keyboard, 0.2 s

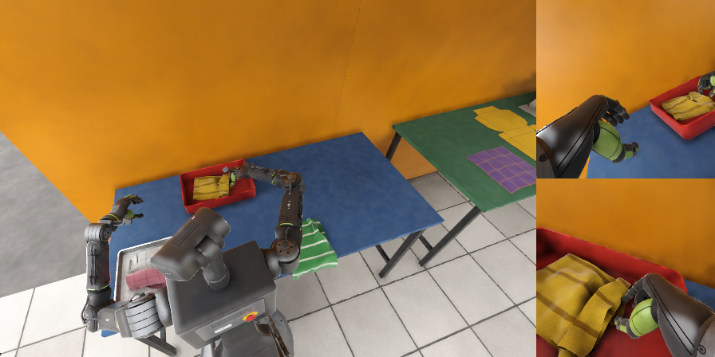R -228 1085 950, -37 93 -9, -23 0 97, 16, tips 15 25 124, 15 69 125, 6 43 74, -10 40 66, -22 39 60. L -572 904 645, 24 85 48, 21 43 -88, 45, tips 15 -17 125, 21 -77 125, 4 -77 125, -12 -77 122, -27 -79 109. Base. Camera 1909, -1 74 67, 100 2 0

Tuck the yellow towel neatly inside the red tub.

R> a1 s1 x1 L> x1
